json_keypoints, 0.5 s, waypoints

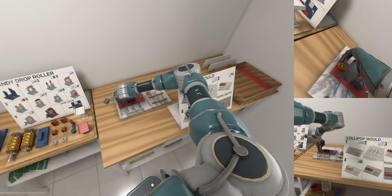R 623 -161 53, 0 0 -100, 100 2 0, 38, tips 15 20 124, 24 73 125, 6 73 125, -10 42 64, -22 40 57. Base. Head -34 51. Camera 117 -47 699, 52 -35 -78, -56 -83 0
{"arm": {"points": [623.0, -160.1, 173.2, 593.4, -161.2, 53.3, 651.8, -159.8, 53.1], "thumb": [14.8, 19.8, 123.8], "index": [23.7, 73.4, 124.8], "middle": [6.4, 73.2, 125.1], "ring": [-10.3, 41.5, 63.8], "little": [-22.0, 40.2, 57.5]}, "base": [0.0, 0.0, 0.000], "head": [-0.595, 0.889]}

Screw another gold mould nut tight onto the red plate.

{"arm": {"points": [623.4, -159.8, 173.6, 593.7, -160.9, 53.7, 652.2, -159.6, 53.5], "thumb": [15.0, 20.0, 123.9], "index": [23.6, 73.4, 124.8], "middle": [6.3, 73.6, 125.1], "ring": [-10.3, 40.1, 65.3], "little": [-20.7, 38.8, 59.5]}}
